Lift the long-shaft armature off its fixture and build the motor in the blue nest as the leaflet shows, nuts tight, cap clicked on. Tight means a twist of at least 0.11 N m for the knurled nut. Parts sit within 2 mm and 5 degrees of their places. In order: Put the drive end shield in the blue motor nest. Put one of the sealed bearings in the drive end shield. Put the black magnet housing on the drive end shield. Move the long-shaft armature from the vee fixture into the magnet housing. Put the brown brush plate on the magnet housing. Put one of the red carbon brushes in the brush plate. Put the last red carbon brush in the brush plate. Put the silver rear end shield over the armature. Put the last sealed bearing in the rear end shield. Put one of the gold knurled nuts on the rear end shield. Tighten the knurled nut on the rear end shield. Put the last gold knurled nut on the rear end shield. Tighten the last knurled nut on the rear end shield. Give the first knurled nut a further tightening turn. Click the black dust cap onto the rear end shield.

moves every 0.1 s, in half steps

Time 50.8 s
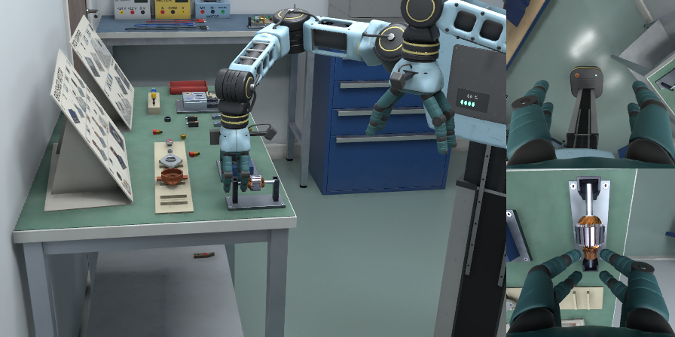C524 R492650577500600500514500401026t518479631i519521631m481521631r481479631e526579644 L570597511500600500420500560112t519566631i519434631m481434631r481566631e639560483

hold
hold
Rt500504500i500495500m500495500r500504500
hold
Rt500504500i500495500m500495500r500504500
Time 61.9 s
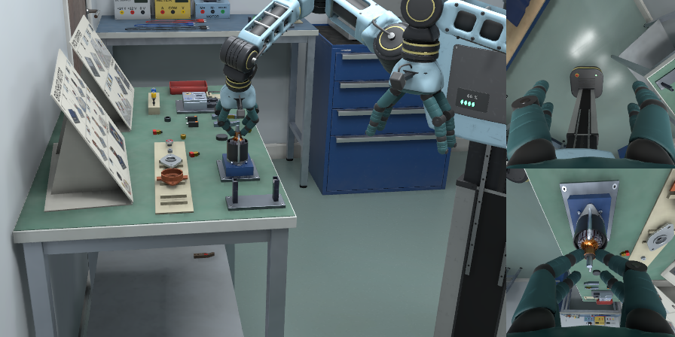C524 R492636627497591541401502488011t519485630i519513631m481522631r481477631e543556656 L570597511500600500420500560112t519566631i519434631m481434631r481566631e639560483

R502522499
R502516499
hold
R504502500
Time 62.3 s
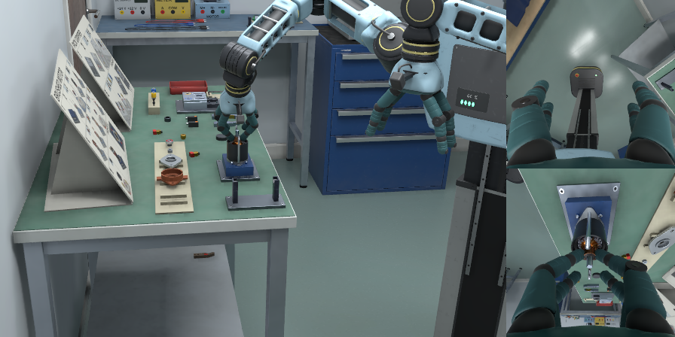C524 R492639627497591541401502488011t519485630i519513631m481522631r481477631e542557656 L570597511500600500420500560112t519566631i519434631m481434631r481566631e639560483

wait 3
Rt500505498i500491497
Rt501500500i500501500
Rt500498500i500502500m500502500r500498500
Rt500497500i500503500m500501500r500499500
R503500501m500499500r500502500
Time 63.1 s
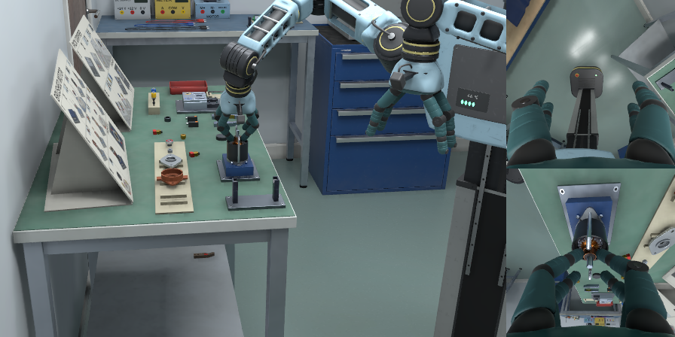C524 R492639627497591540401502488016t519483631i519515631m481523631r481476631e542557656 L570597511500600500420500560112t519566631i519434631m481434631r481566631e639560483

Rt500499500m500499500
R503492501t500498500i500505500
R504482500t500498500m500499500
R503468501
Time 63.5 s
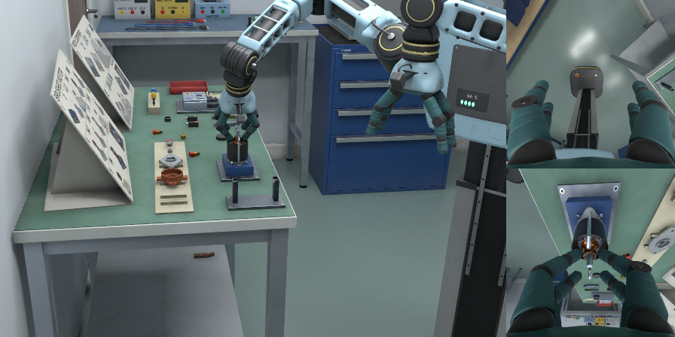C524 R492638627497591541401502488022t519481631i519519631m481522631r481479631e542557656 L570597511500600500420500560112t519566631i519434631m481434631r481566631e639560483

R503452501t499498501
R503448501
R503452501
R503464501e507500506
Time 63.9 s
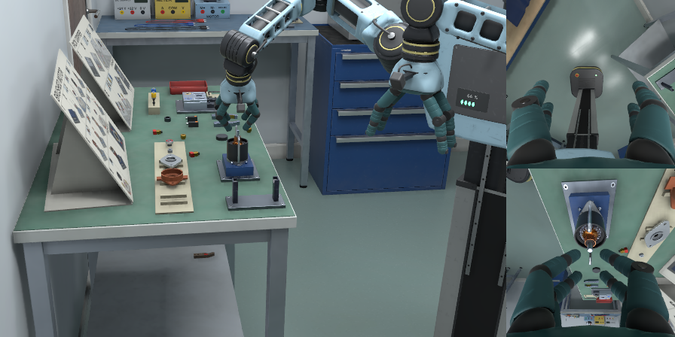C524 R492631627496591540401501488026t518479631i519521631m481521631r481479631e545554657 L570597511500600500420500560112t519566631i519434631m481434631r481566631e639560483

R503474501
R502484499
hold
hold
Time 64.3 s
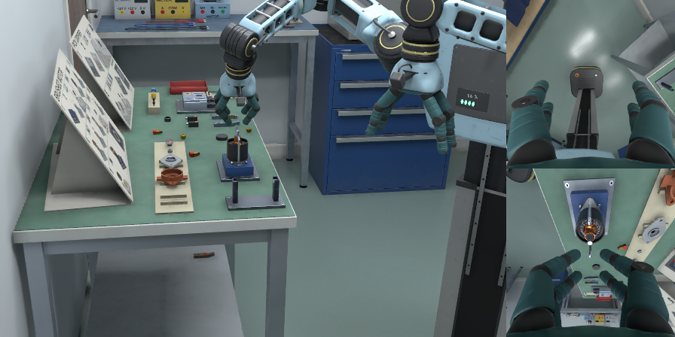C524 R492628627497591541401502488026t518479631i519521631m481521631r481479631e545555657 L570597511500600500420500560112t519566631i519434631m481434631r481566631e639560483

hold
hold
hold
R491498495496500500500t500489500i500512500m500511500r500489500
R477498486491500499500t500485500i500515500m500515500r500485500
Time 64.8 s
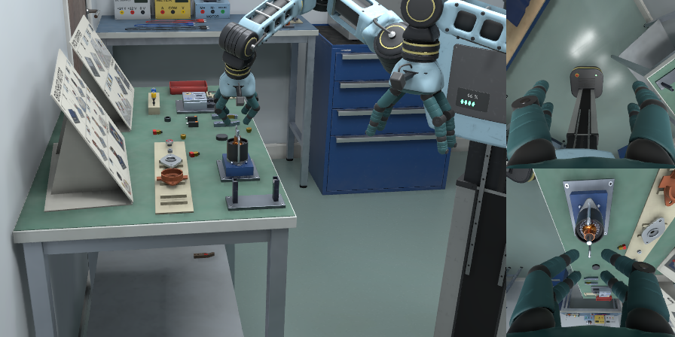C524 R491628627497592540401502488035t518474632i519525631m481526632r481475631e545555657 L570597511500600500420500560112t519566631i519434631m481434631r481566631e639560483

R452498468484498498500
R429498454478498498500i500508500
R404498440469498498500
R387502430462498498500
